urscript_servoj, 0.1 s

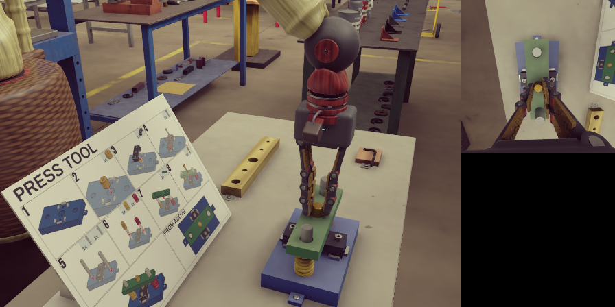R joints 3 57 7 68 0 48 -90, 778 -41 125, 0 0 -100, -100 5 0, 20. Torso joints 360. Base. Camera 867 -752 567, -30 85 -44, 94 33 -1
servoj([0.0552, 0.9952, 0.1249, 1.1822, -0.0035, 0.8355, -1.5709])
rq_move(217)
set_torso([0.360])
set_base([0.000, 0.000, 0.0000])

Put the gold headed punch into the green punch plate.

servoj([0.0547, 0.9940, 0.1259, 1.1843, -0.0043, 0.8348, -1.5699])
rq_move(186)
set_base([0.000, 0.000, -0.0001])
